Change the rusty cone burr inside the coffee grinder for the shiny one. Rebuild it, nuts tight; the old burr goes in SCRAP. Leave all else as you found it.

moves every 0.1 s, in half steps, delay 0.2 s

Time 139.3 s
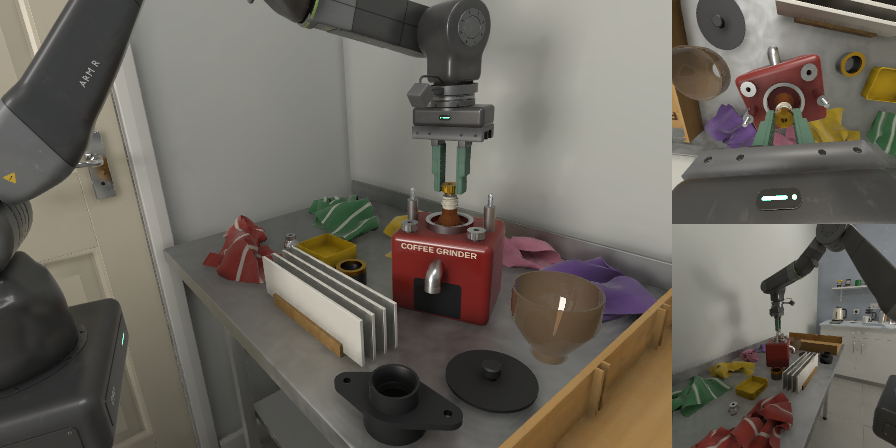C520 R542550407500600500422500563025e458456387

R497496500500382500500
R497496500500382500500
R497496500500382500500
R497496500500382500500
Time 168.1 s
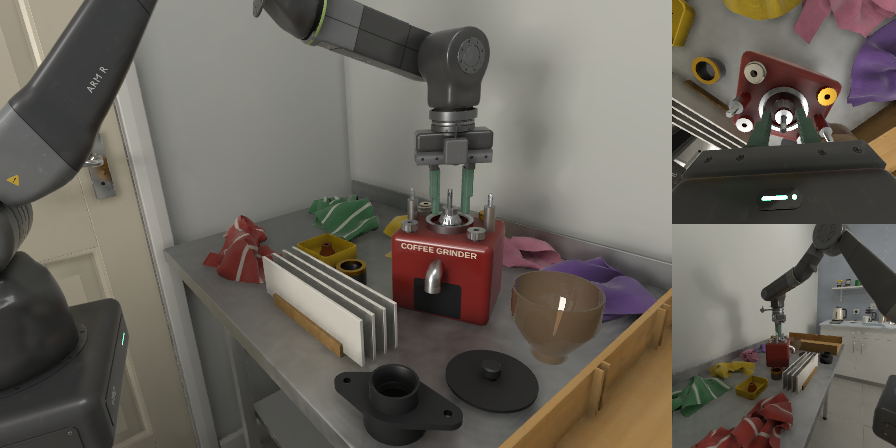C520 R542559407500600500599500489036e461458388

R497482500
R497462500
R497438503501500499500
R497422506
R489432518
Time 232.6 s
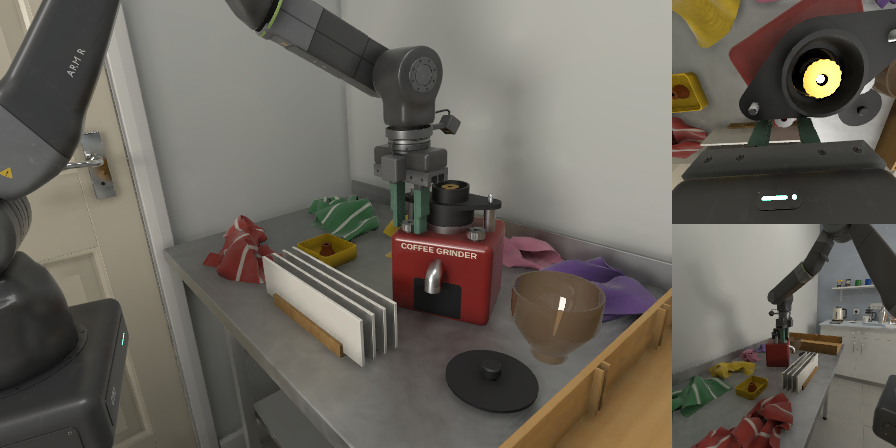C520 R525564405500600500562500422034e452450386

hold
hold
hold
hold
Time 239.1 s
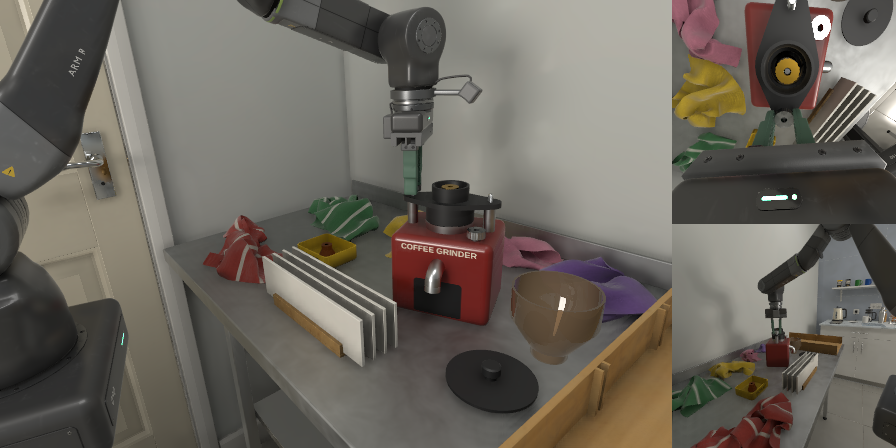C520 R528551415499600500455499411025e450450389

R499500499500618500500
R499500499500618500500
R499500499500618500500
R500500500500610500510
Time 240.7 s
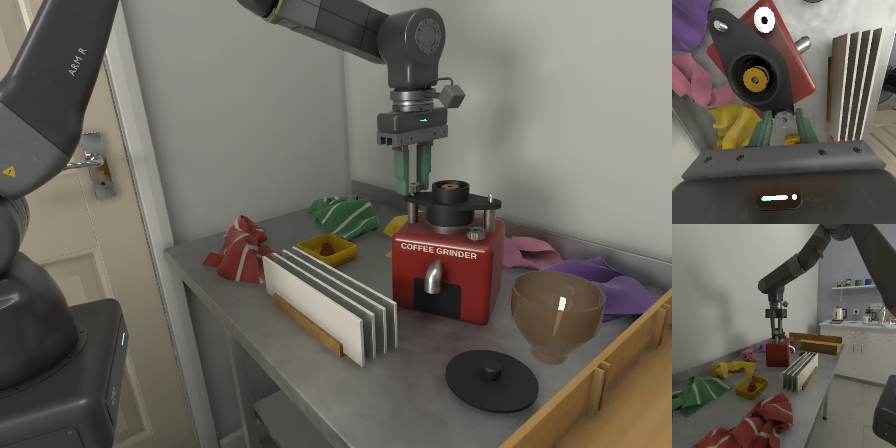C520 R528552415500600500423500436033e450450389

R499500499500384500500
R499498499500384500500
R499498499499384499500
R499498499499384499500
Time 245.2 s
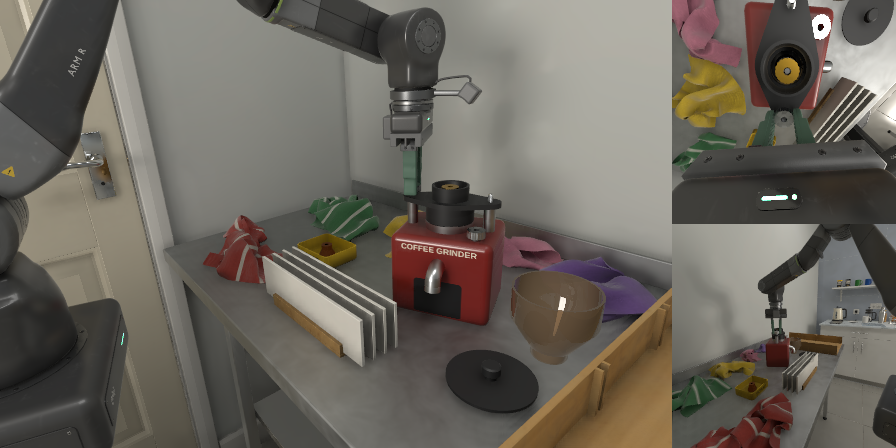C520 R528551415500600500465500406026e450450389

R499500499500618500500
R499500499500618500500
R499500499500618500500
R499500499500610500510
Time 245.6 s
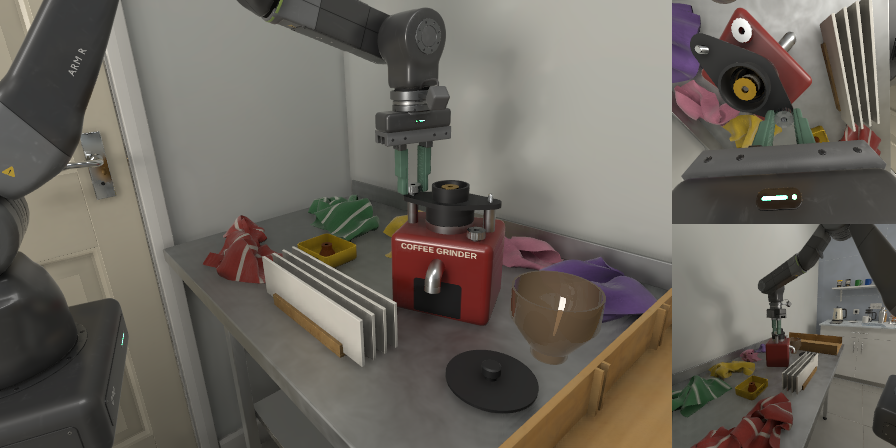C520 R528552415500600500402500480026e450450389

R499500499500568500507
R499500499500524500500
hold
R499498499500492500500
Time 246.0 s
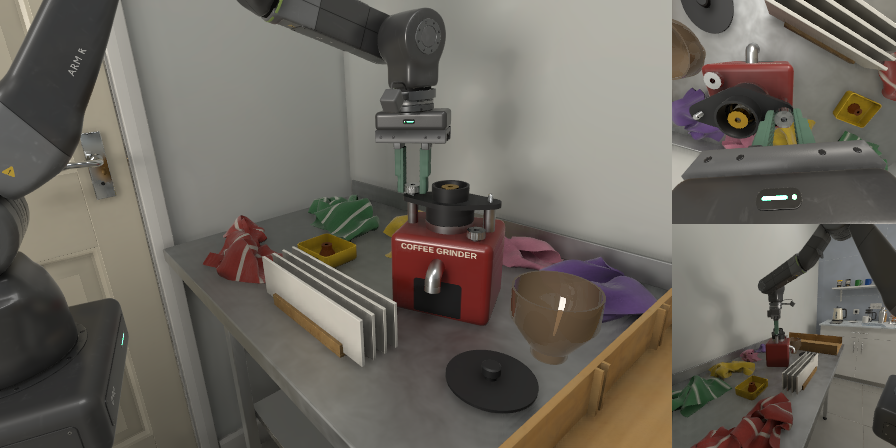C520 R528552415500600500409500542027e450450389

R499498499500450500500
R497498500500406500500
R497498500500388500500
R499498499500384500500
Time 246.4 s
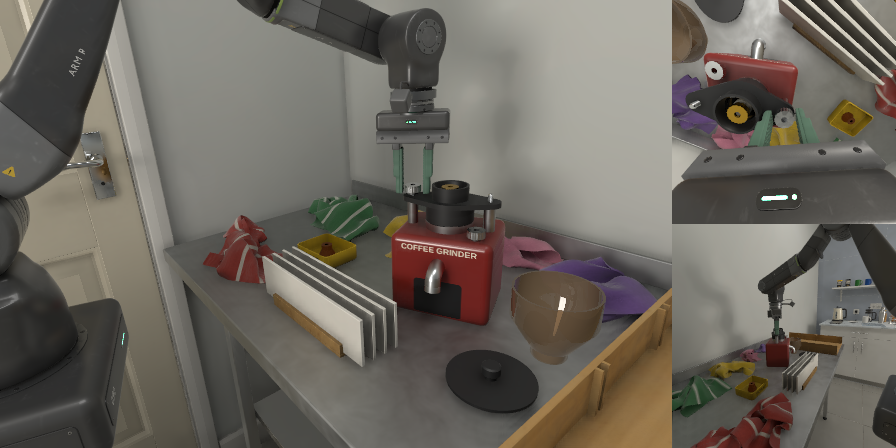C520 R528552415499600500402499518033e450450389

R499498499500384500500
R499498499501384499500
R499498499501382499500
R499498499500382500500
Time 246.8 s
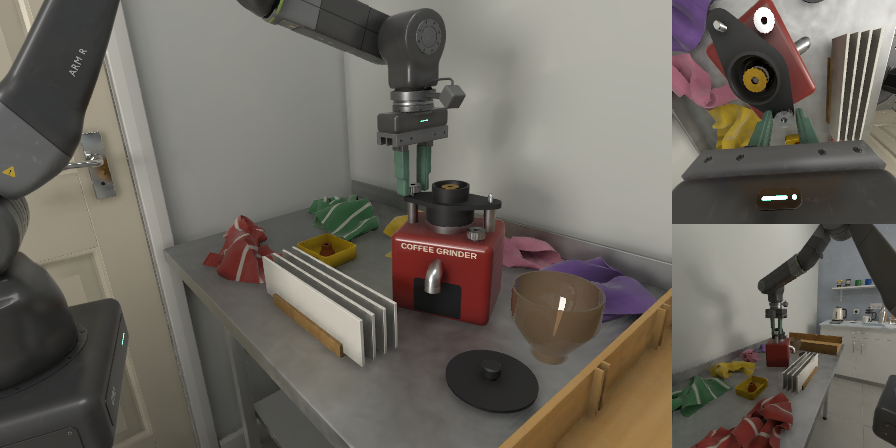C520 R528552415500600500423500436033e450450389

R499498499500384500500
R497500500500384500500
R497498500500384500500
R499498499499384499500
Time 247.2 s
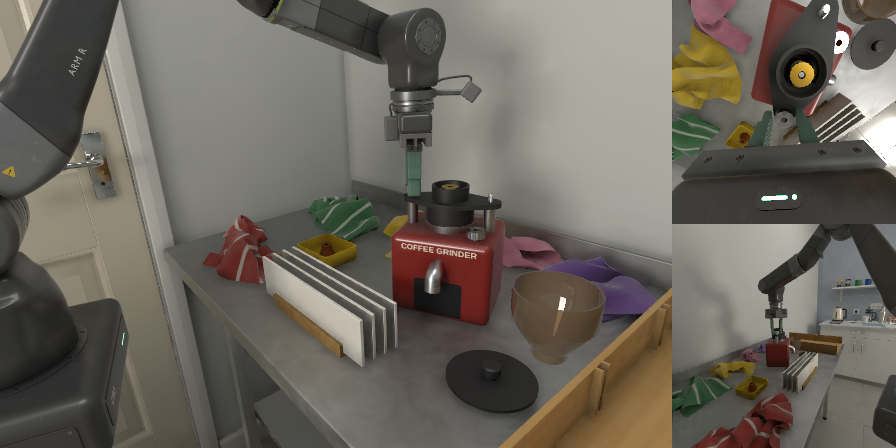C520 R528552415500600500502500400033e450450389

R499498499499384499500
R499498499500384500500
R499500499500384500500
R499500499500382500500
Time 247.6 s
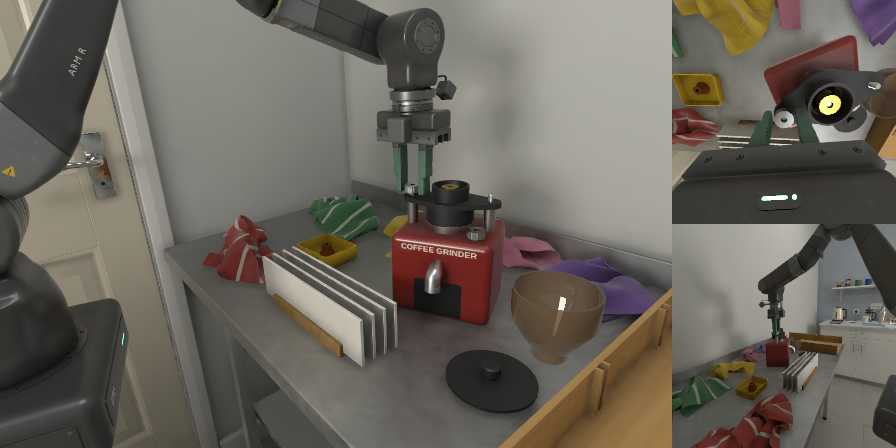C520 R528552415500600500579500438033e450450389

R497498500500382500500
R499498499500384500500
R499498499500384500500
R499498499500384500500
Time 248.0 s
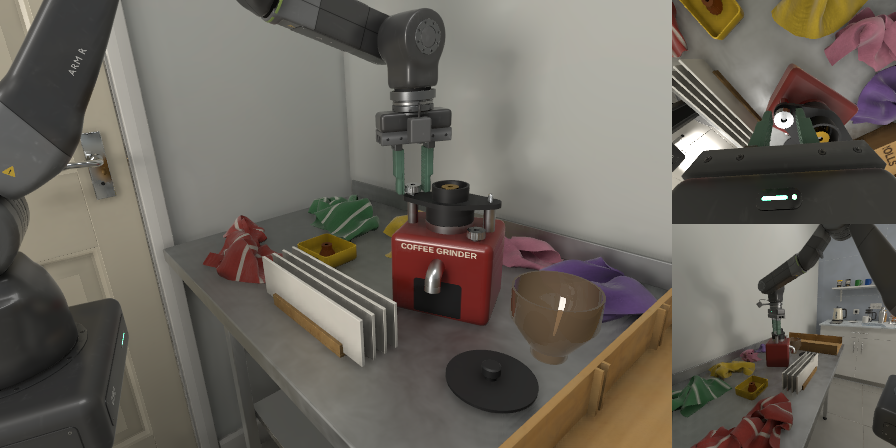C520 R528552415500600500597500522033e450450389

R499498499500384500500
R499498499500384500500
R497500500501384499500
R497500500501390499483
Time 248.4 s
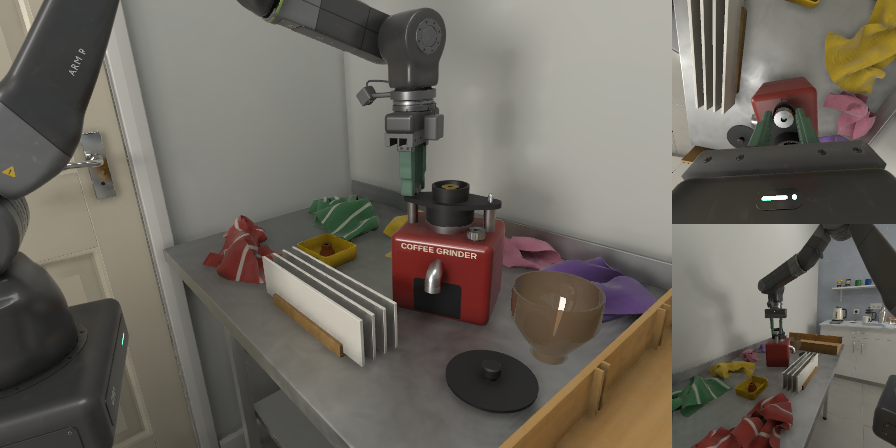C520 R528552415500600500554500584033e450450389

R499498499500426500500
R499498499500466500500
hold
R499498499500498500500
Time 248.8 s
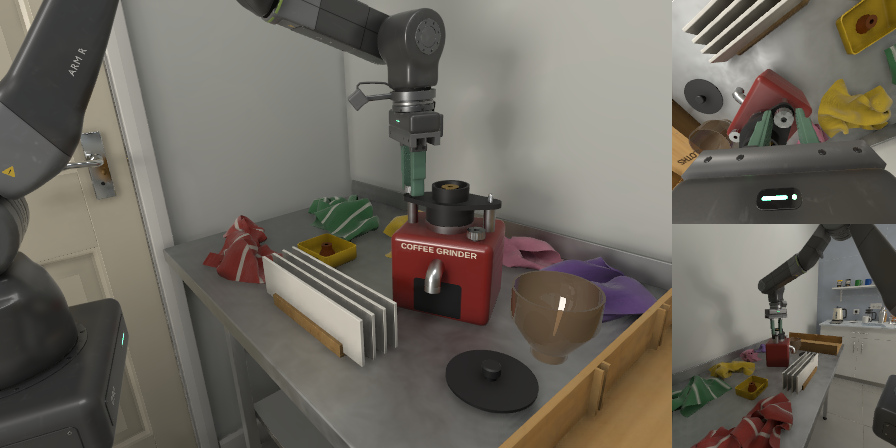C520 R528552415500600500480500598033e450450389

hold
hold
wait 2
R499498499500550500500
R499498499500600500500
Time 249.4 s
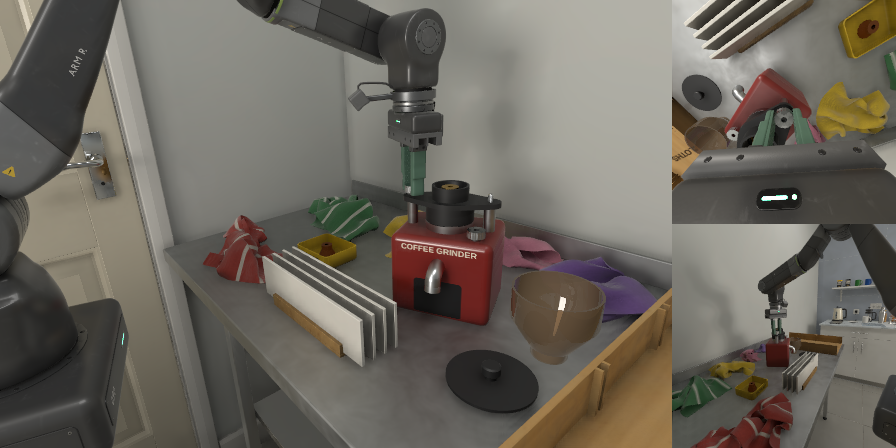C520 R528552415500600500478500597025e450450389

R499498499499616499500
R499498499499616499500
R497498500500618500500
R497498500500618500500
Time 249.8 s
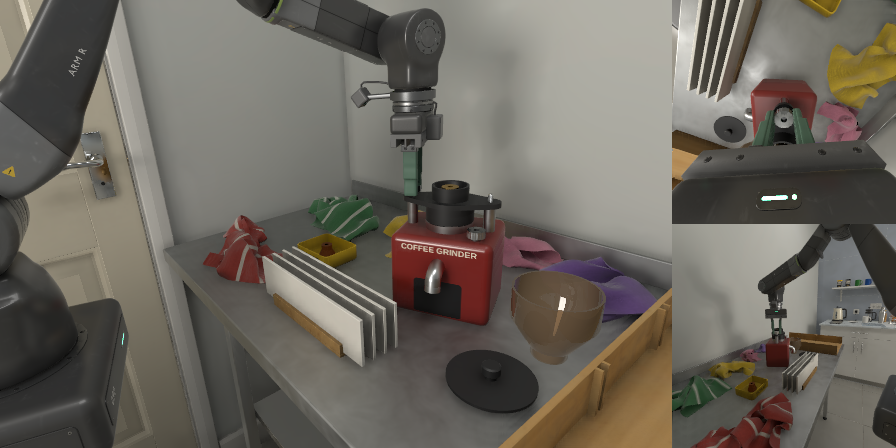C520 R528552415500600500546500589025e450450389

R497498500500618500500
R497498500500618500500
R497498500500618500500
R500498500500618500500
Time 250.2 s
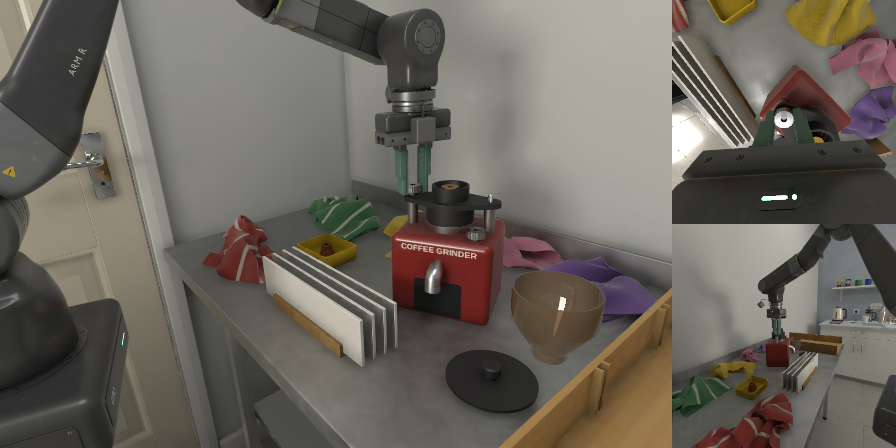C520 R528552415500600500598500520025e450450389

R500498500500618500500
R500498500501618499500
R500498500501618499500
R500498500500618500500
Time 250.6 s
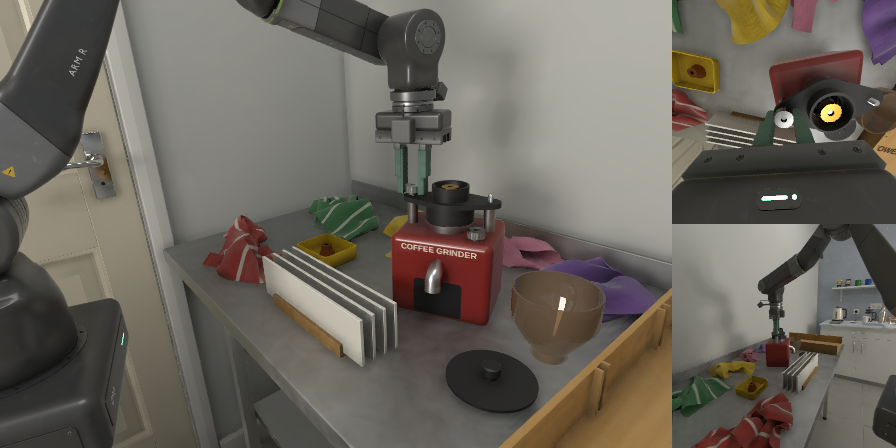C520 R528552415500600499577500436025e450450389

R500498500500618500500
R500498500501618499500
R500498500501618499500
R500498500500618500500
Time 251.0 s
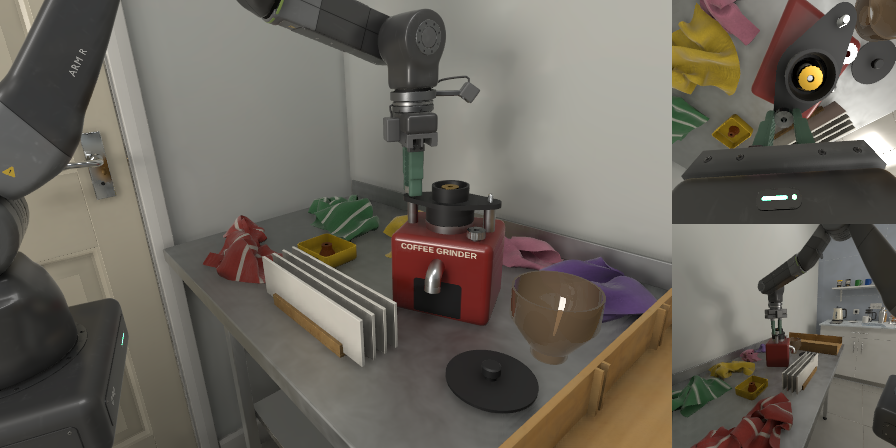C520 R528552415499600500497500400025e450450389

R499498499500618500500
R499498499500618500500
R499498499499618499500
R499498499499618499500
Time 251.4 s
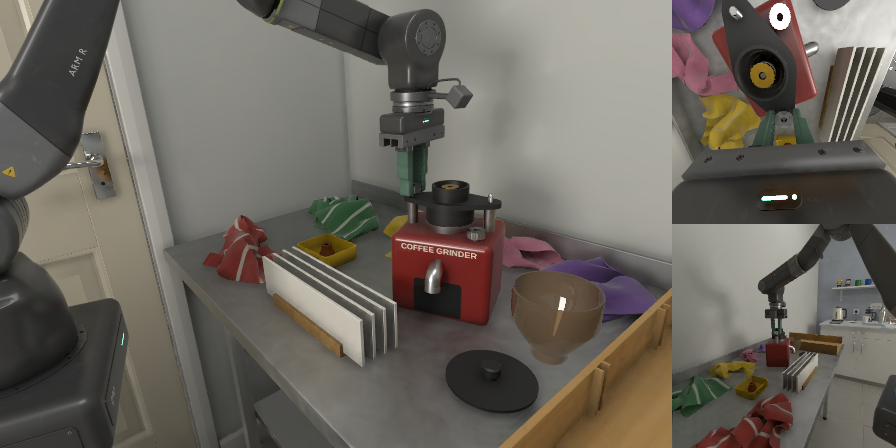C520 R528552415499600500420500440025e450450389

R499498499500618500500
R499498499500608500510
R499498499500568500508
hold
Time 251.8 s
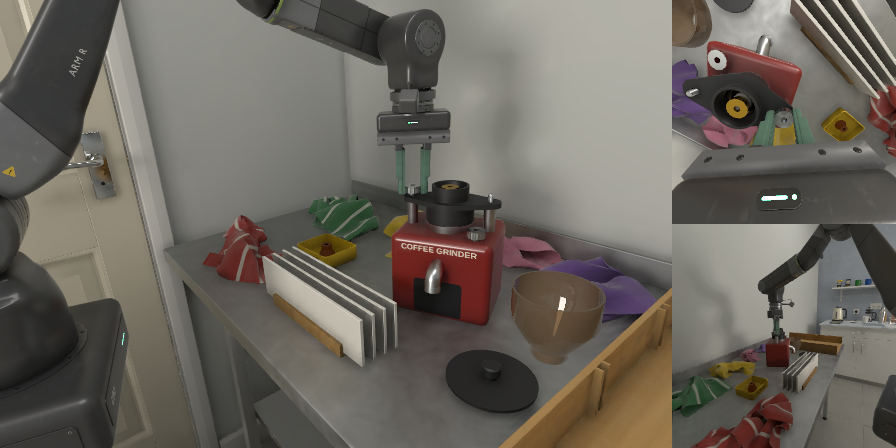C520 R528552415500600500403500524025e450450389

hold
R499498499500492500500
R499498499500452500500
R497500500500406500500
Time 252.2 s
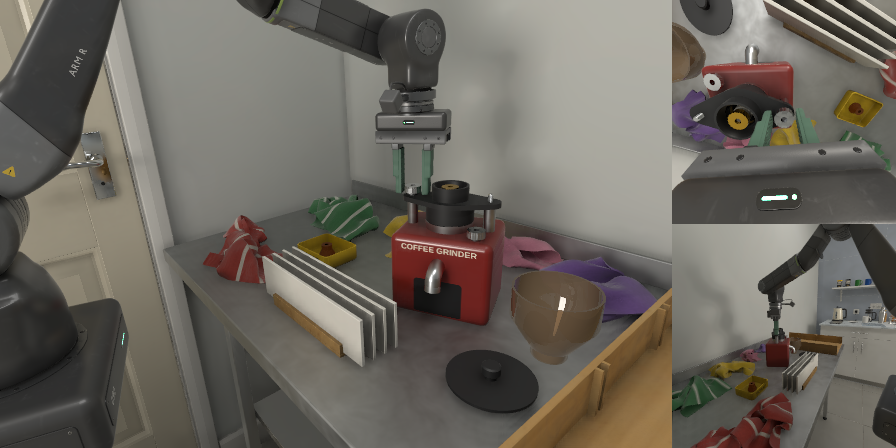C520 R528552415500600500409500542033e450450389

R497500500500386500500
R499498499500384500500
R499498499500384500500
R499498499500384500500
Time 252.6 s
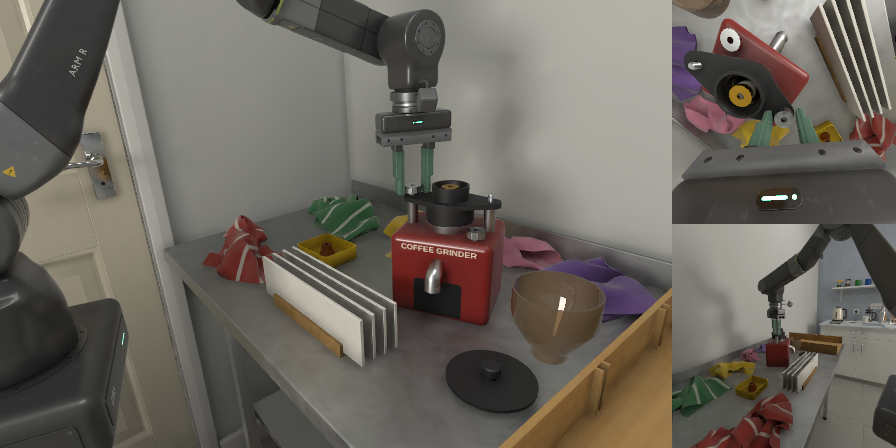C520 R528552415500600500403500474033e450450389

R499498499500384500500
R499498499500384500500
R499498499500382500500
R497498500500382500500
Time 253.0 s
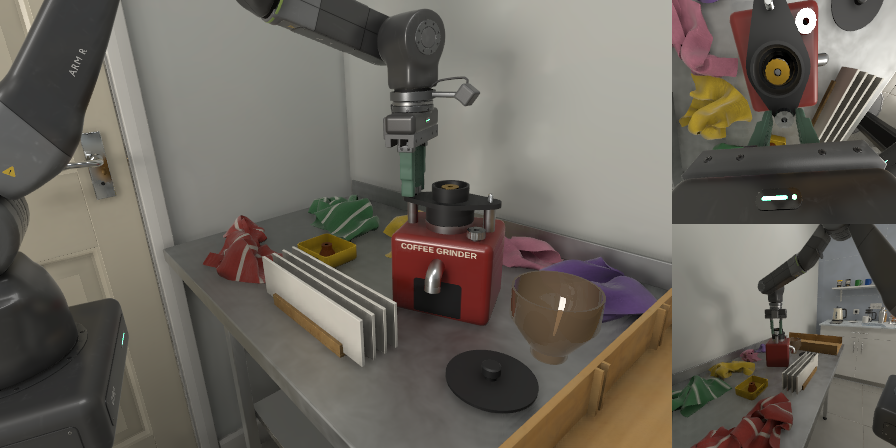C520 R528552415500600500459500409033e450450389

R497498500500384500500
R499500499500384500500
R499500499500384500500
R499498499500384500500
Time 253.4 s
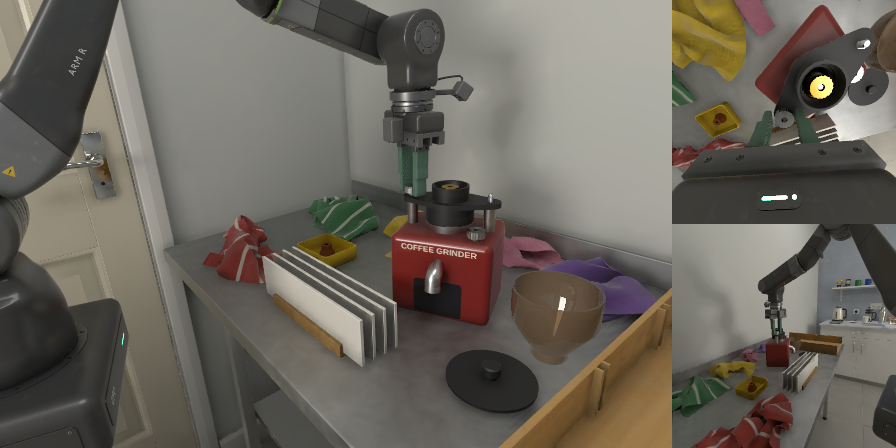C520 R528552415500600500545500411033e450450389

R499498499500384500500
R499498499500384500500
R499498499500384500500
R497498500500382500500
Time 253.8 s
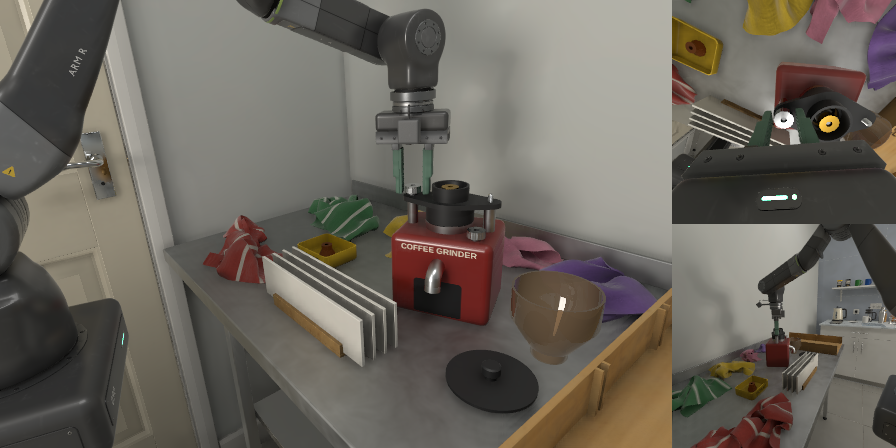C520 R528552415500600500598500478033e450450389

R497500500499382499500
R499500499499384499500
R499498499500384500500
R499498499500384500500
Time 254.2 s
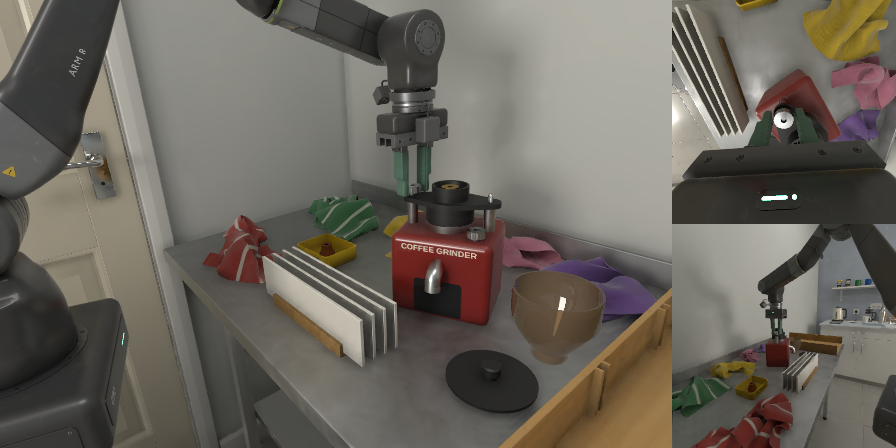C520 R528552415500600500578500562033e450450389

R499498499500384500500
R499498499500390500483
R499498499500426500500
R499498499500466500500
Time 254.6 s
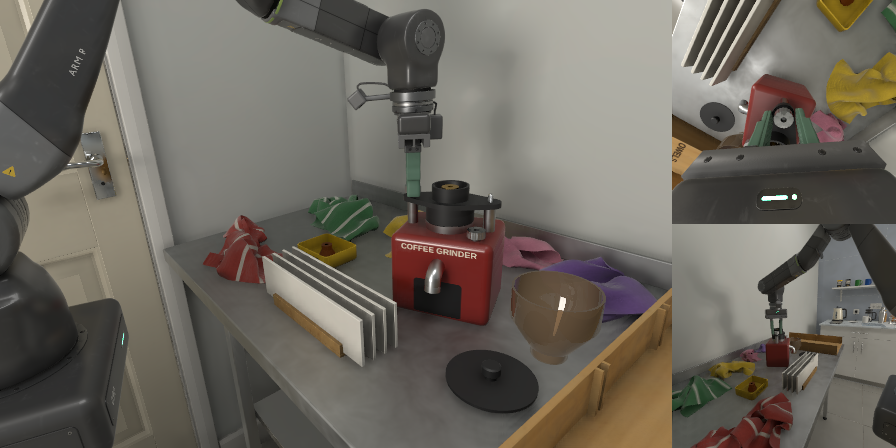C520 R528552415500600500502500600033e450450389

hold
hold
hold
hold
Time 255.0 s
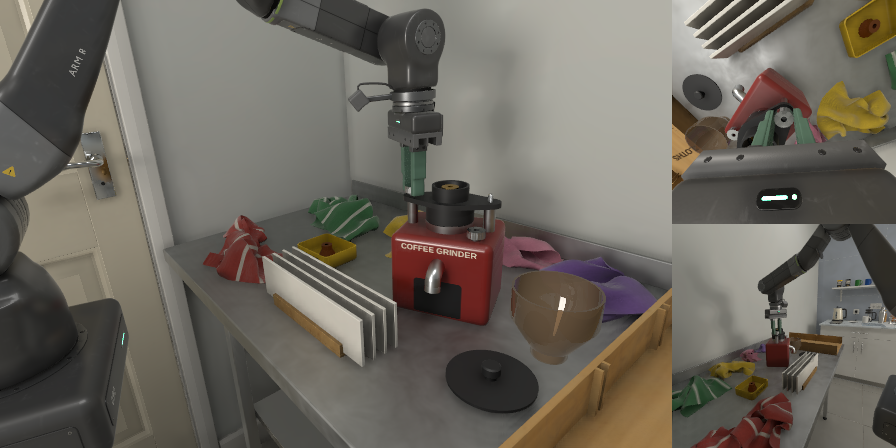C520 R528552415500600500478500597026e450450389

hold
R497500500500550500500
R497500500500600500500
R497500500501616499500
R497500500501616499500
R497500500500616500500
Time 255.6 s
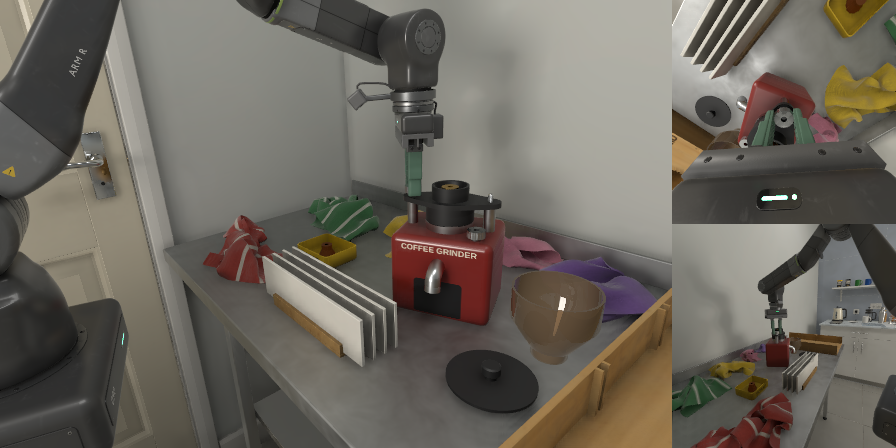C520 R528552415500600500515500599026e450450389

R497500500501618499500
R497500500501618499500
R497500500500618500500
R499500501501618499500
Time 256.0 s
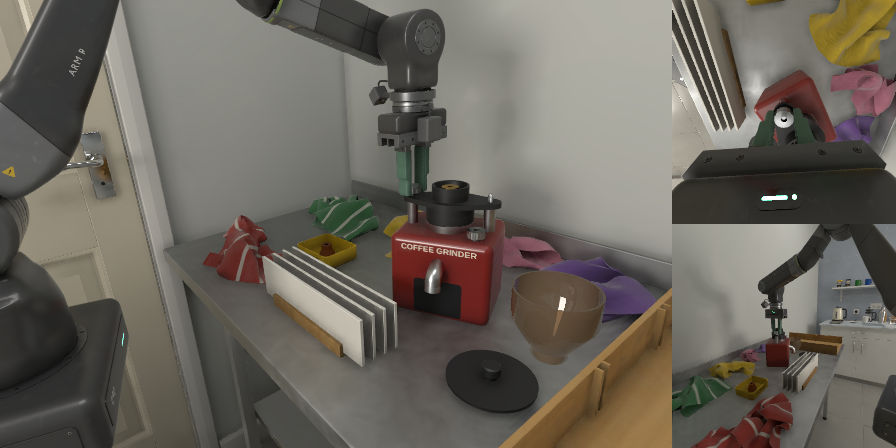C520 R528552415500600500586500551026e450450389

R499500501501618499500
R499500501501618499500
R500500500500618500500
R500500500500618500500
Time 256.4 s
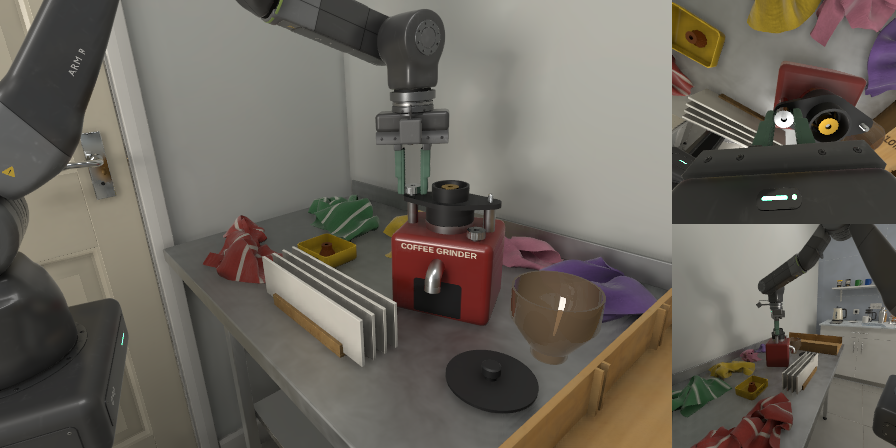C520 R528552415500600500594500465026e450450389

R500500500501618499500
R500500500501618499500
R500500500500618500500
R500500500500618500500
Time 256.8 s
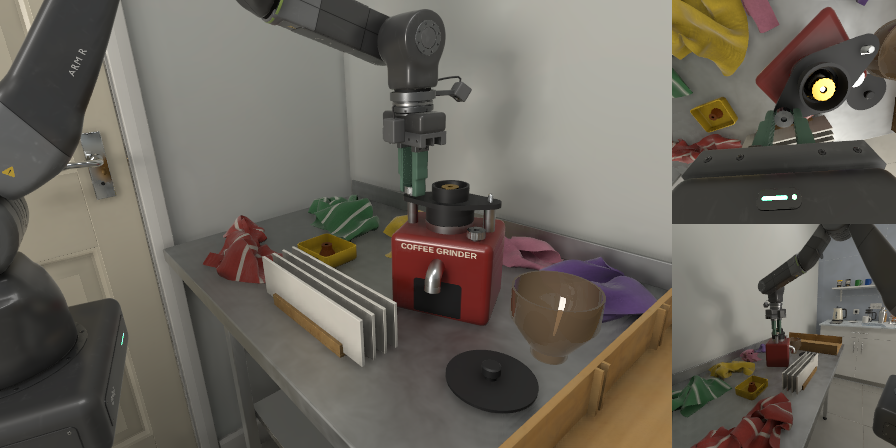C520 R528552415499600500531500405026e450450389

R500500500500618500500
R500500500500618500500
R499500499499618499500
R499500499499618499500
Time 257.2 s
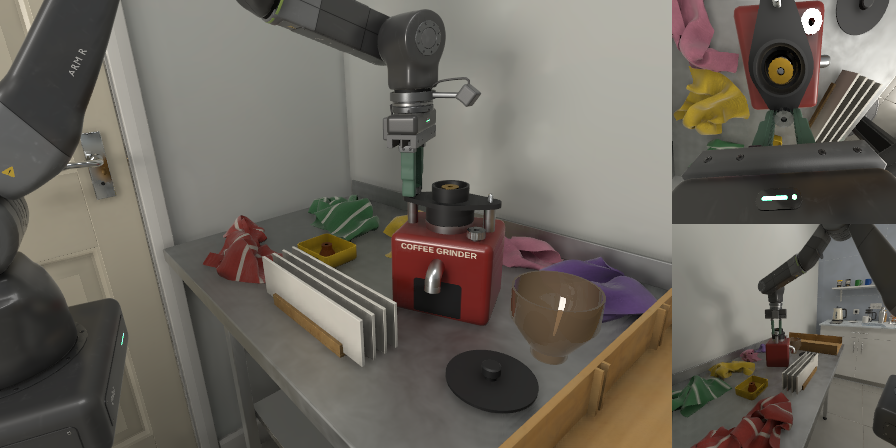C520 R528552415499600500445500417026e450450389

R499500499500618500500
R499500499500618500500
R499500499500610500510
R499500499500568500507
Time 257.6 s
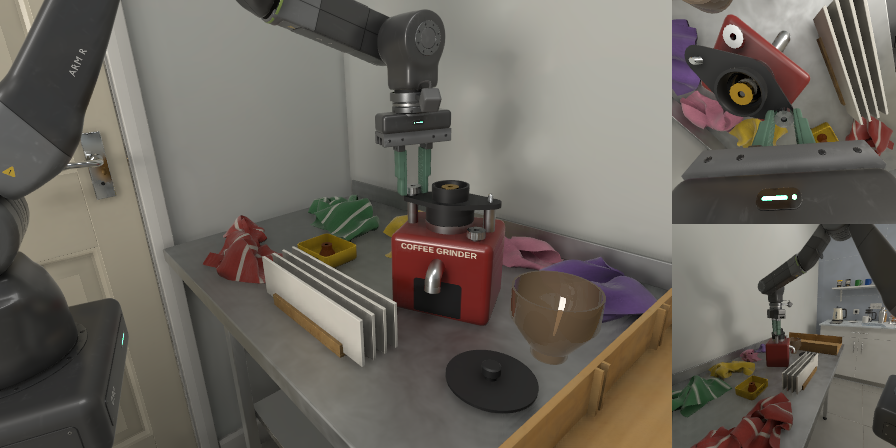C520 R528552415500600500400500491026e450450389

hold
R499500499500504500500
hold
hold
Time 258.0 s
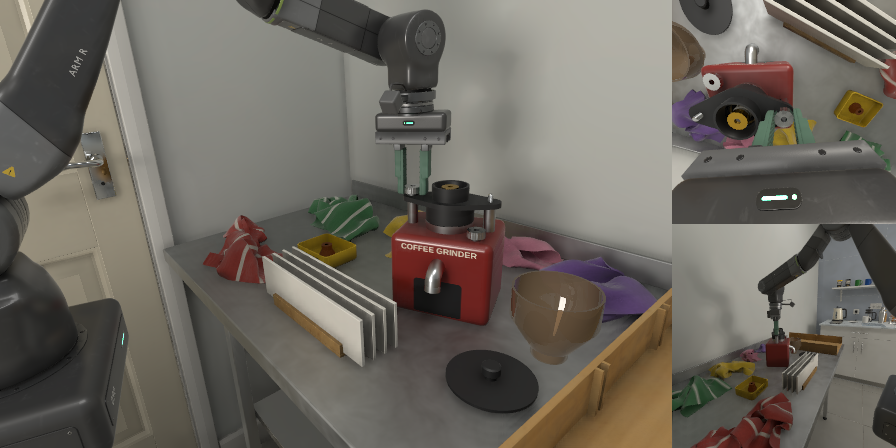C520 R528552415500600500409500542026e450450389

R499496499500490500500
R499498499500450500500
R499498499500408500500
R497498500500388500500
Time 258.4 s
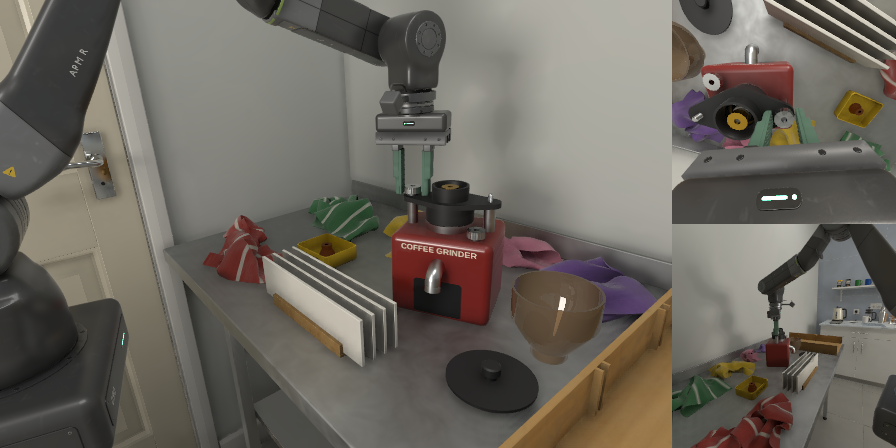C520 R528552415500600500408500540033e450450389

R497498500501384499500
R499500499500382500500
R499500499500382500500
R499500499500384500500
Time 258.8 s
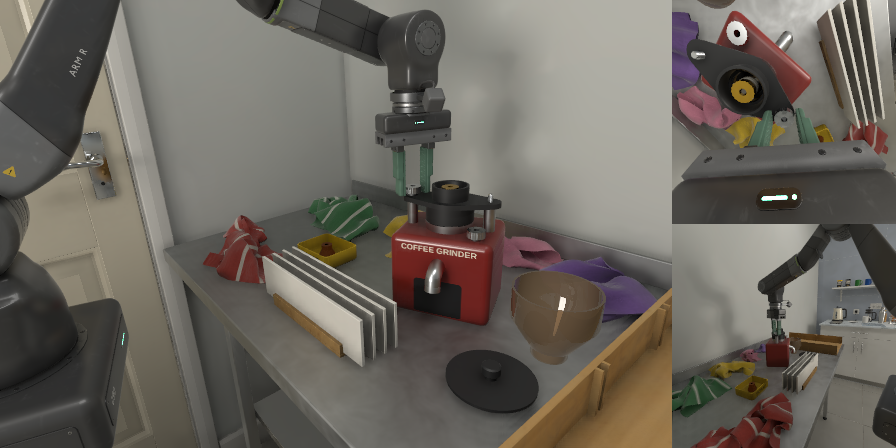C520 R528552415500600500407500464033e450450389

R497498497500384500500
R499498499500384500500
R499498499500384500500
R499498499500384500500
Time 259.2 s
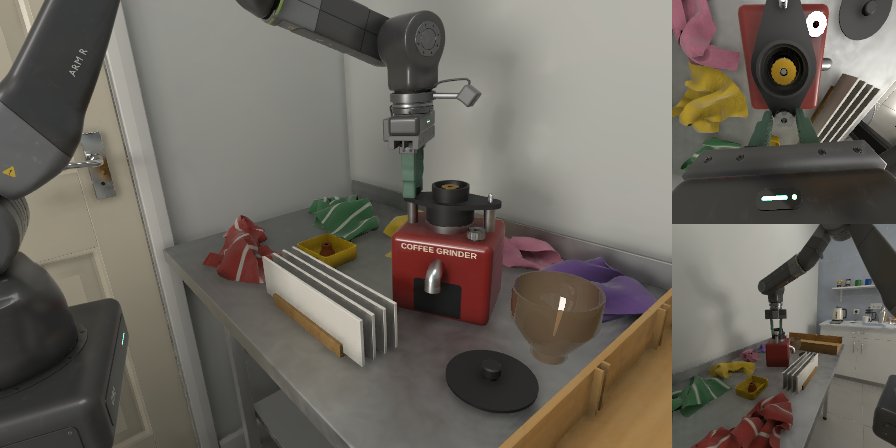C520 R528552415500600500459500409033e450450389

R497498500500384500500
R497498500500382500500
R499498499500382500500
R499498499500384500500
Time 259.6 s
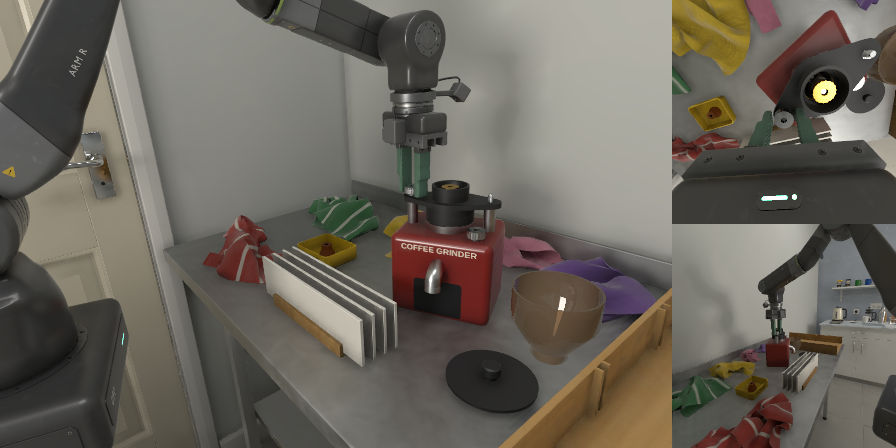C520 R528552415500600500554500416033e450450389

R499500499500384500500
R499500499500384500500
R499498499500384500500
R499498499500384500500
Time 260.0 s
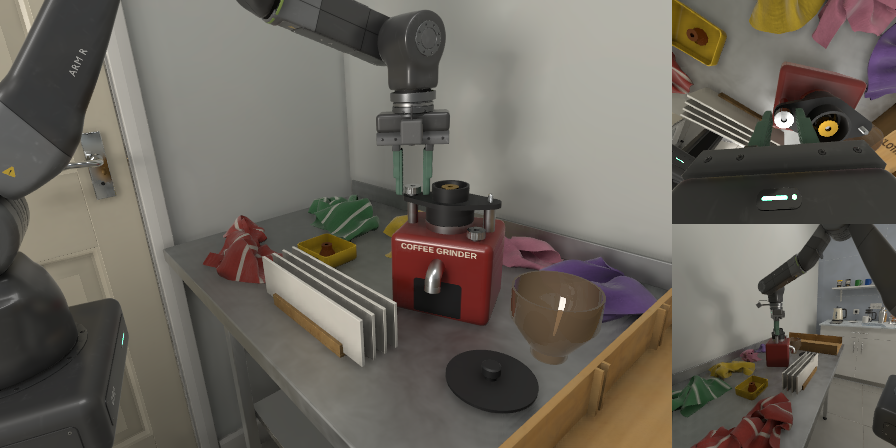C520 R528552415500600500599500489033e450450389

R497498500501384499500
R497498500501382499500
R499498499500382500500
R499500499499384499500
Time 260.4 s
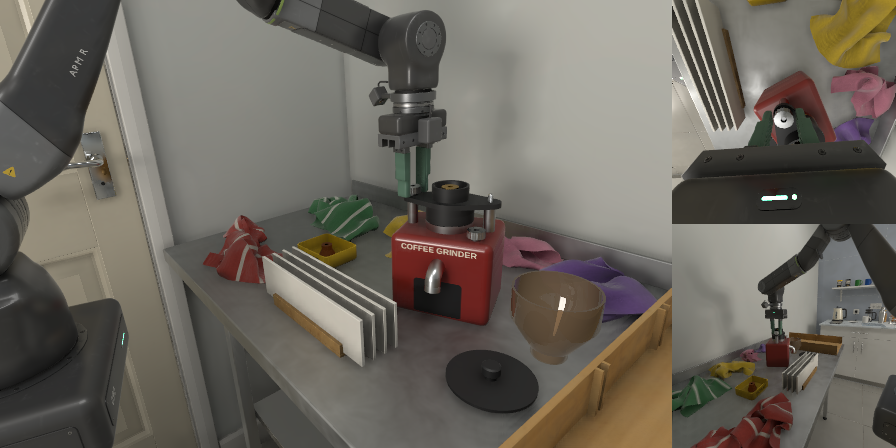C520 R528552415500600500572500570033e450450389

R499500499500392500483
R499498499500426500500
R499498499501466499500
hold
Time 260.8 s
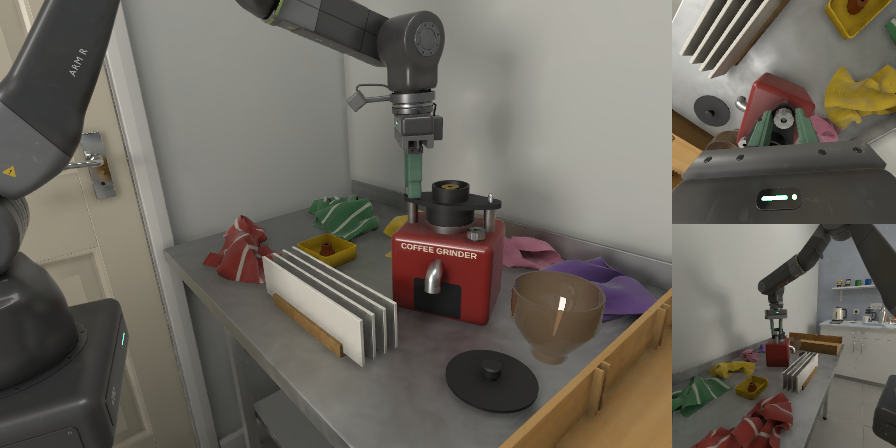C520 R528552415500600500493500600033e450450389

R497498500500498500500
hold
hold
hold
